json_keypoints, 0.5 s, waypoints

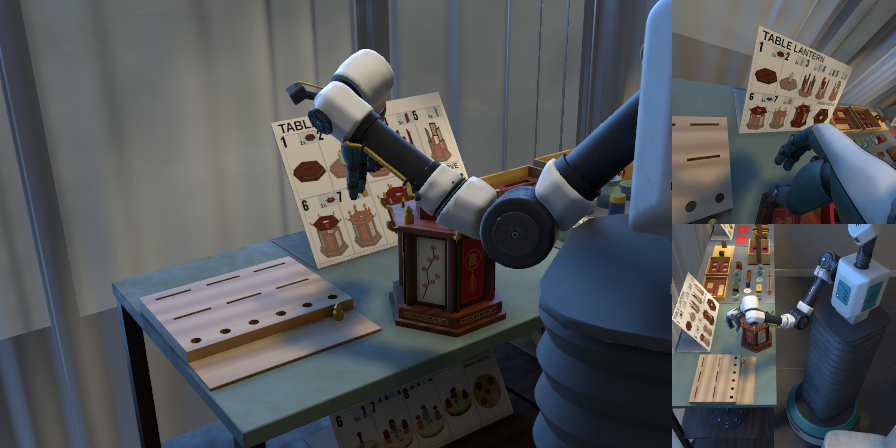R 538 -263 213, 7 5 -100, 35 -94 -2, 22, tips 15 28 124, 24 65 125, 7 66 126, -10 40 66, -21 39 59. Base. Camera -19 811 611, 45 -82 -36, -88 -47 -5
{"arm": {"points": [529.7, -268.6, 332.5, 531.1, -243.2, 213.4, 545.8, -282.5, 212.5], "thumb": [15.0, 28.4, 124.4], "index": [23.6, 65.2, 125.3], "middle": [6.7, 65.7, 125.6], "ring": [-9.9, 40.4, 66.0], "little": [-21.2, 39.2, 59.3]}, "base": [0.0, 0.0, 0.000]}

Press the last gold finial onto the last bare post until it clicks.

{"arm": {"points": [534.5, -219.6, 245.7, 546.4, -194.3, 127.1, 536.4, -235.1, 124.8], "thumb": [15.5, 28.0, 124.7], "index": [23.4, 65.6, 125.2], "middle": [6.7, 65.6, 125.6], "ring": [-9.9, 40.5, 66.1], "little": [-21.4, 39.7, 58.9]}, "base": [0.1, 0.0, 0.000]}
